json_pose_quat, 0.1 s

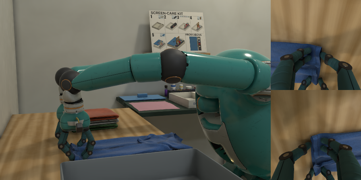R 655 -40 19, -8 9 -99, -100 -1 8, 23, tips 0 -21 145, 12 21 146, -12 19 146. L 653 75 19, -6 -9 -99, 100 0 -6, 22, tips 0 20 145, 12 -20 146, -12 -19 147. Base. Camera 754 993 357, -30 -94 -14, -95 30 0
{"right": {"position": [0.655, -0.040, 0.019], "rotation": [0.005, -0.708, 0.704, 0.059], "gripper": 0.023, "thumb": [0.000, -0.021, 0.145], "index": [0.012, 0.021, 0.146], "middle": [-0.012, 0.019, 0.146]}, "left": {"position": [0.653, 0.075, 0.019], "rotation": [0.010, 0.705, 0.707, -0.053], "gripper": 0.022, "thumb": [0.000, 0.020, 0.145], "index": [0.012, -0.020, 0.146], "middle": [-0.012, -0.019, 0.147]}, "base": [0.000, 0.000, 0.000]}

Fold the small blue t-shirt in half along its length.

{"right": {"position": [0.652, -0.040, 0.017], "rotation": [0.005, -0.708, 0.704, 0.060], "gripper": 0.016, "thumb": [0.000, -0.017, 0.145], "index": [0.012, 0.018, 0.146], "middle": [-0.012, 0.015, 0.146]}, "left": {"position": [0.652, 0.075, 0.018], "gripper": 0.013, "thumb": [0.000, 0.015, 0.145], "index": [0.012, -0.016, 0.146], "middle": [-0.012, -0.014, 0.147]}}
